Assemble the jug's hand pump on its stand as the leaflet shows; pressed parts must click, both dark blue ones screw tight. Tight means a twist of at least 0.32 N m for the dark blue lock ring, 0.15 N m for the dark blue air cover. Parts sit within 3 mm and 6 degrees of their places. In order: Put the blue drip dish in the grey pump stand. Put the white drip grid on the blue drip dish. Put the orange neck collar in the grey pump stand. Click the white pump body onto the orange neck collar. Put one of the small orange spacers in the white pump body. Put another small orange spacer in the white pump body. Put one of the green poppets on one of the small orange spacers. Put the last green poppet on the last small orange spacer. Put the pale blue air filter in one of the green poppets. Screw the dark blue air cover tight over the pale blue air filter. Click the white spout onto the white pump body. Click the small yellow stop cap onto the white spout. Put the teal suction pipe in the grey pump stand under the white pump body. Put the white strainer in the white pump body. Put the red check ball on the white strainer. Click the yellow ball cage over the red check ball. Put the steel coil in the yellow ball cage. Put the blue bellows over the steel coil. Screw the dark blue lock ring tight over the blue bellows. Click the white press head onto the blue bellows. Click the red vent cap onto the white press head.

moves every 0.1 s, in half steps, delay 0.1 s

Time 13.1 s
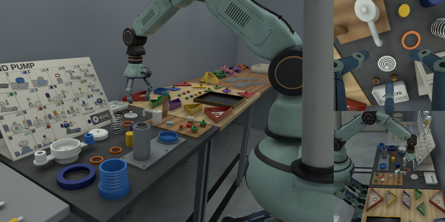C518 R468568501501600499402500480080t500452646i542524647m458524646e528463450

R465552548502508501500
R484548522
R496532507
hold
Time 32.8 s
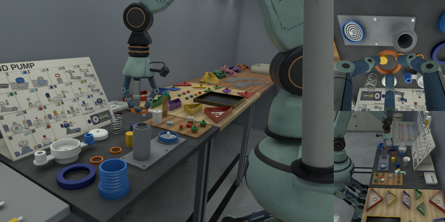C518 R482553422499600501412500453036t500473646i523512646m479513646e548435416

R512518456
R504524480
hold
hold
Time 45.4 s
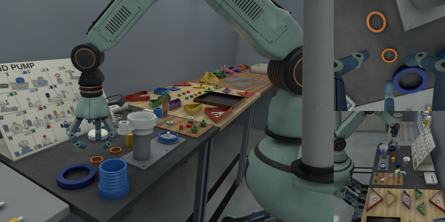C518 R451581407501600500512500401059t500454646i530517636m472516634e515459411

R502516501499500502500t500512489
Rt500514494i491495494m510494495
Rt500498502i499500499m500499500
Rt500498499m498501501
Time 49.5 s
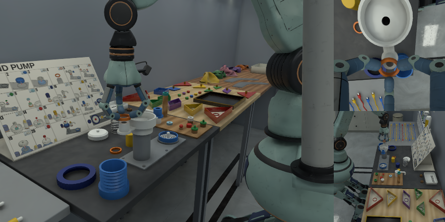C518 R474553397500600500538500407030t500476633i521511633m481511633e542437408

hold
R500504500
R501512498501498498500
R501516498
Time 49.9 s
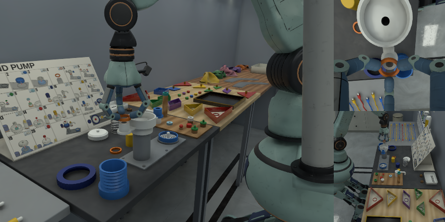C518 R474554397500600500538500407030t500476633i521511632m481511633e542437408

R501514498
R500510500
hold
R500502500
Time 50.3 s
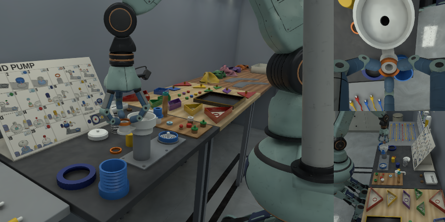C518 R474556397501600500539500408030t500476633i521511632m481511633e540438408

hold
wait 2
R500510500
R500522500
R500522500m502497499
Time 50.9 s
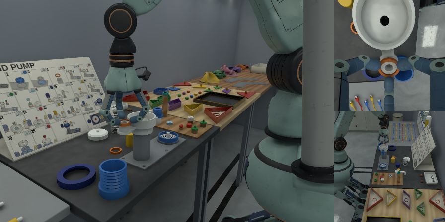C518 R474557397501600500539500408030t500476633i521511632m481511633e539438408

R500516500
hold
R500502500
hold
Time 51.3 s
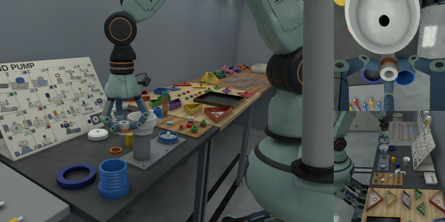C518 R474561397501600500538500408030t500476633i521511632m480510633e537440408

hold
Rt500501499i499499499m502499499
Rt500501500i499500500m501500500
Rt500498500i502501500m498501500
Rt500495500i504502500m496502500
Rt500494500i505503500m493504500
Ri504503500m495504500
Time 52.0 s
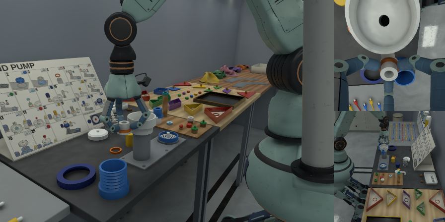C518 R474561397501600500539500408034t500474633i522512632m479511633e537440408

hold
hold
R500490500
R500472500
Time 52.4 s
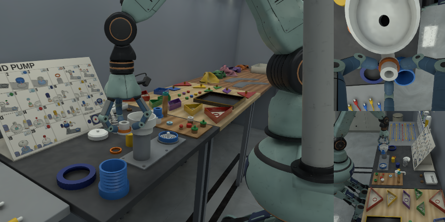C518 R474561397501600500539500408044t500470632i526514632m474514633e537440408

R500450500
R500430500
R496414507500498500500
R492398518500492500500
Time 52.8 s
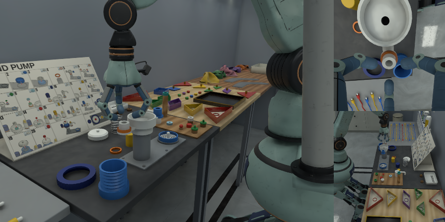C518 R474551397501600500539500408044t500470633i526515632m474515633e543436408

R481412544500488500500
R466450577500486500500
R457498593501486498500
R458548589501486498500
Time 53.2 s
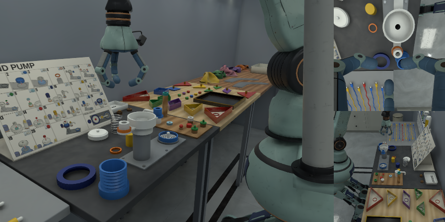C518 R470533407500600500546500411044t500470632i526515633m474515633e549434411

R467584574500484500500
R480608548501484503500
R489622526501484503500
R495628509501486503500
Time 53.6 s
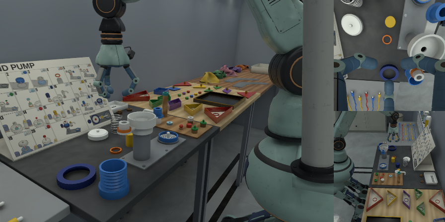C518 R463548422501600500556499417044t500470633i526515632m474515633e537441416

R499624502502486501500
R503618499500488500500
R503598499499492502500
R500568500
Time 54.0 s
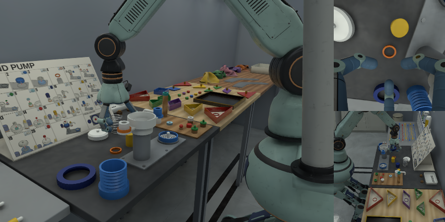C518 R462576424501600500564499423044t500470633i526515632m474515633e523452418

R501542498
R501516498
hold
hold
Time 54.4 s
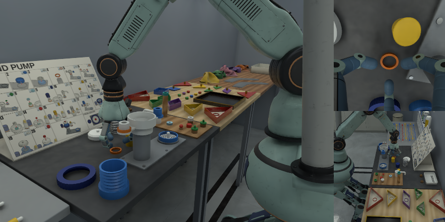C518 R462586424500600500565500424044t500470633i526515632m474515633e518457419

hold
R500514500
R500526500
R500530500
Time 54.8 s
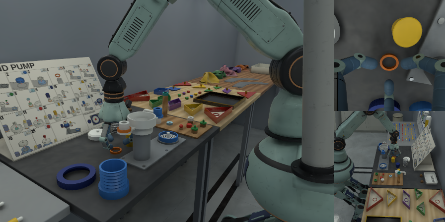C518 R462588424500600500565500424044t500470633i526515632m474515633e518457419

R500526500
R501516498500498500500
R500504500
hold
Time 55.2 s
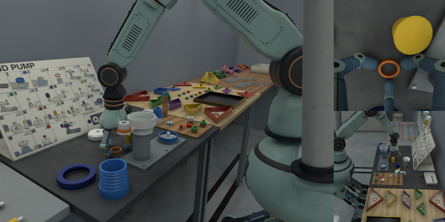C518 R462592423500600500566500425044t500470633i526515632m474515633e515460419

hold
Rt500503500i496498500m505498499
hold
Rt500503500i496498500m505498499
Rt500505500i496498500m504498500
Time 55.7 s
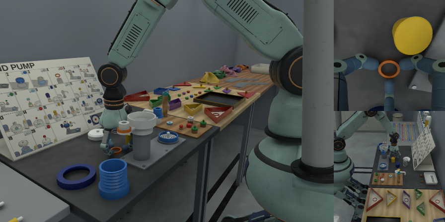C518 R462592424500600500566500425038t500472633i523513632m477513632e515460420

Ri496498500m504498500
Rt500504500i496498500m504498500
Rt500499499i499499499m501499499
Rt500501498i496498497m504498497
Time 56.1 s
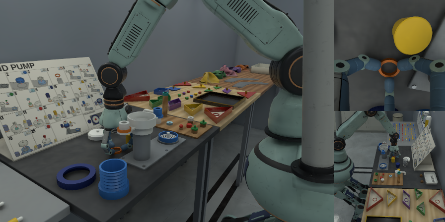C518 R462592424500600500566500425032t500476633i521512633m480512633e515460420

Rt500502498i495497497m504497497
Ri496498498
hold
R500494500
R500484500
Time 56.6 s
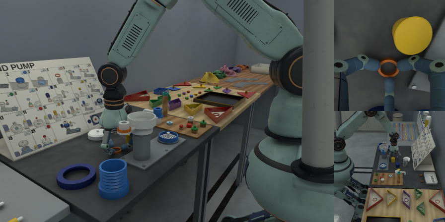C518 R462592424500600500566500425031t500474632i520511632m481511632e515460420

R500474500
R500464500500502500500
R500438500500506500500
R501410498500510500500
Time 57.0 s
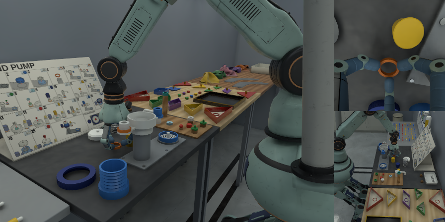C518 R462587424500600500566500425031t500474632i520511632m481511632e518457419

R501392498500520500500
R500380500501528498500
R499376502501530498500
R499380502500532500500
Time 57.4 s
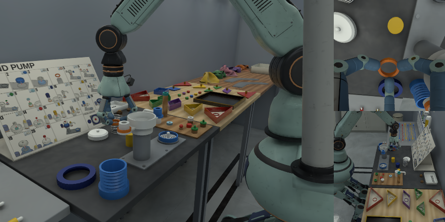C518 R462564423500600500554500416031t500474632i520511632m481511632e530446417

R504380501500532500500
R512380502499532497500
R524382504499532497500
R537386508501532498500
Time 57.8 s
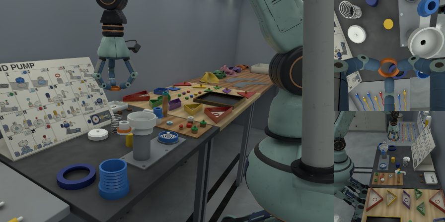C518 R464537424500600500532500405031t500474632i520511632m481511632e542437416

R555394512500532500500
R569402514500532500500
R579412515501532498500
R587428516501532498500
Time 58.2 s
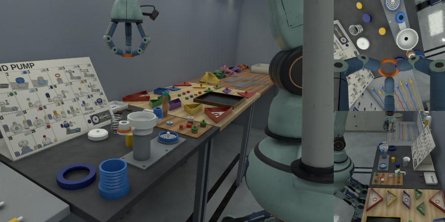C518 R475513426499600500508500400031t500475632i520511632m481511632e560430414

R585482515499532497500
R575538516499532497500i496497498m503497499
R545584511501530498500
R518612504501532498500
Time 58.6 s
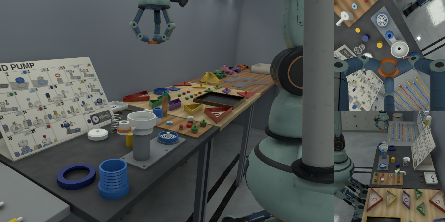C518 R493508429499600500483500401031t500474632i520511632m481511632e577426411

R502622501500532500500
R500620500500530500500t500504499i495498498m504496498
R503618499500522500500
R500606500500514500500
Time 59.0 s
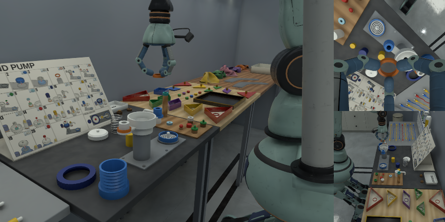C518 R496534430500600500460500408031t500475632i520510632m480511633e569427413

R500580500502508501500
R500550500
R502524501
hold
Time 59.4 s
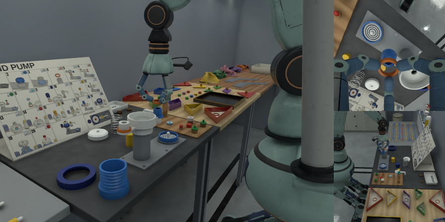C518 R495552430500600500454501411030t500475633i520510632m480511633e558430416

R500500500
hold
hold
R498508499499500502500
R498516499501500504500
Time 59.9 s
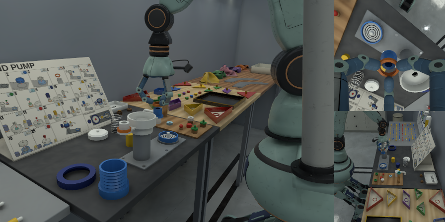C518 R495553430500600500454500411030t500475633i520510632m480511633e557431416

R498518499
R498514499
R500508500t500504498i496497499m505496497
hold
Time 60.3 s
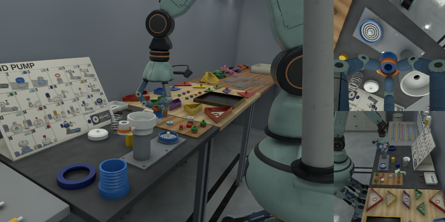C518 R495556430498600501454500411030t500475633i520510632m480511633e556431416

hold
R500510500
R500520500
R500522500
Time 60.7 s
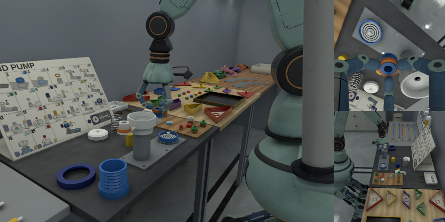C518 R495558430498600501454500411030t500475633i520510633m480510633e555432417

R500518500
hold
R500502500
hold
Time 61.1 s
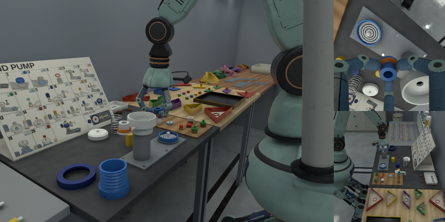C518 R495561430498600501454500411030t500475633i520510633m480510633e552433417

hold
Rt500502499i498499498m502499498
Rt500501500i499500500m501500500
Rt500498500i502501500m498501500
Rt500495500i504502500m496502500
Rt500494500i507504500m493504500
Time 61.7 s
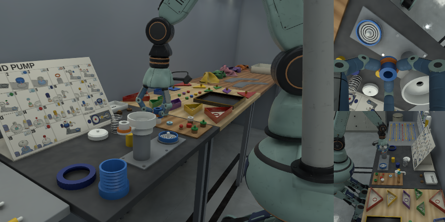C518 R495561430498600501454500411031t500475633i520510633m480510633e552433417

Rt500497500m495504500
hold
Ri501502500
R500492500i500501499
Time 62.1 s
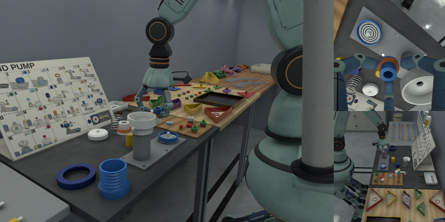C518 R495561430498600501454500411044t500470633i526514633m474514633e552433417

R500476500
R500464500
R500462500
R500470500
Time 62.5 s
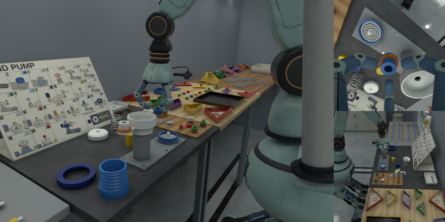C518 R495556430498600501454500411044t500470633i526515633m474515633e556431417

R500486500
hold
hold
R500500500
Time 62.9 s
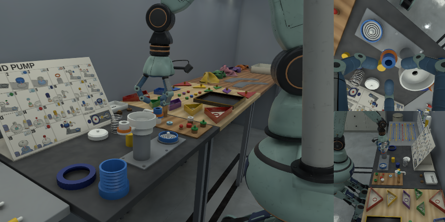C518 R495553430498600501454500411044t500470633i526515633m474515633e559430416

Rt500498502i501501502m498501502
Rt500488510i511507510m489507510
Rt500469515i527516515m473516515
Rt500456511i536521512m464521511
Rt500463503i532518504m468518503
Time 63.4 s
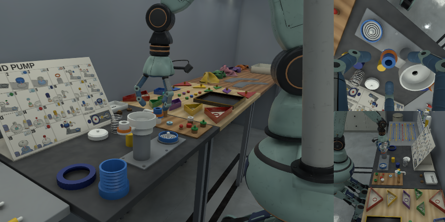C518 R495552430498600501454500411088t500448647i545526646m455526646e559430416

Rt500479498i520511499m480511499
Rt500492498m491505498
Ri503502499
hold
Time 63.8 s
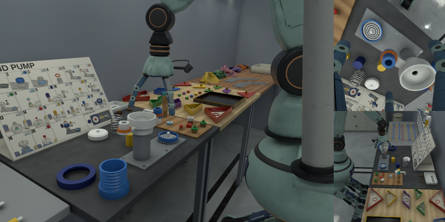C518 R495552430498600501454500411142t500419647i571541647m429540647e559430416

R505496504t500513500i490494500m510495500
R515488513m511494500
R532494531500506500500t500511500i491495500m510495500
R553514551500512500500t500506499i492495499m509495499
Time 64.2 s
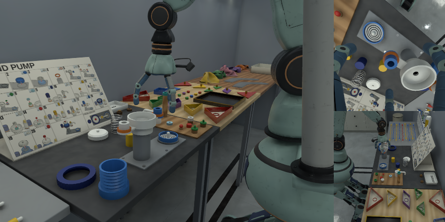C518 R498551432498600501453500412125t500430647i562535647m439535647e560430416

R567532564500518500500t500505500i491495500m510494500
R576544569501522498500t500505500i491495500m510494500
R578548570499522497500t500506500i490495500m511494500
R576552571499524497500t500507500i491495500m510494500
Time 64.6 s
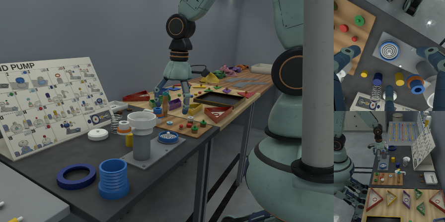C518 R513559446499600500441499419104t500437647i552530647m450529647e563429417

R572552568501522498500t500508500i491495500m510494500
R567554564501520496500t500508500i490494500m510494500
R553550549503516497500t500508500i490494500m510494500
R530542529503508499500t500508500i490494500m510494500
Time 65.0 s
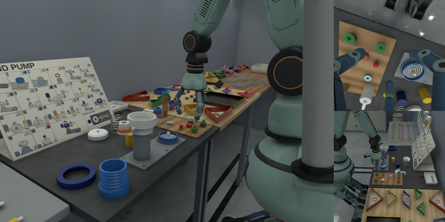C518 R528570461500600499429499430079t500447647i540523647m462522647e558432426

R515530513t500509500i489494500m510494500
Rt500512500i489494500m510494500
R502502501t500512500i493496500m505497500
Rt500512500i495497500m504498500
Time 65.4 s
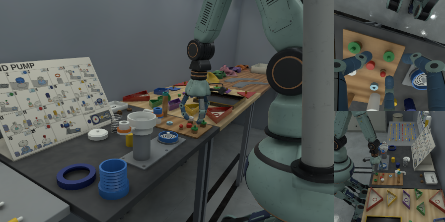C518 R531575464500600500428500431052t500459647i528516647m474515647e555435432

Rt500512500i496498500
Rt500503499i493496498m506496498
Rt500505500i498499500m501499500
R499510502t500503499i496498498m504498499
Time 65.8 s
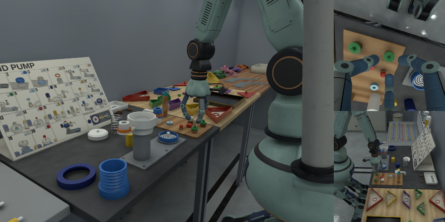C518 R531575464500600500428500431037t500470646i522513646m478512646e555435432

R497530501t500503500i502501500m498501501
R497542501
R499544502
R500534500
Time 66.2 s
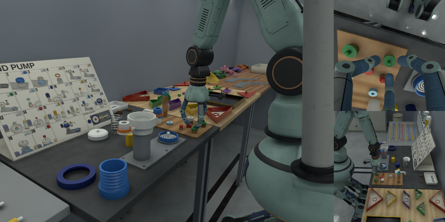C518 R531582464500600500428500431036t500473646i522513646m478513647e552438436

R500516500
hold
hold
Rt500504500i497498500m505498500
R500502500
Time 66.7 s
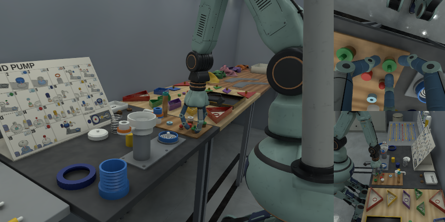C518 R531585464500600500428500431037t500473646i523513646m477513647e549441439

Rt500505500i496498500m505497500
Rt500504500i496498500m505497500
Rt500504500i496498500m505497500
R500498500t500504500i496498500m505497499
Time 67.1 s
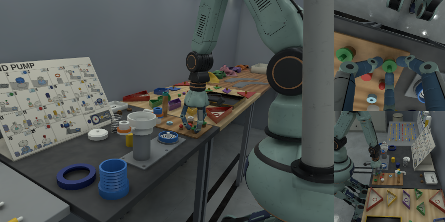C518 R531586464500600500428500431026t500479646i519511646m483510647e548441439

R500488500t500501499i498499499m503498498
R500478500t500504498i494496497m506496496
R501464498t500508496i490494494m510494494
R499452497i489494495m511494495
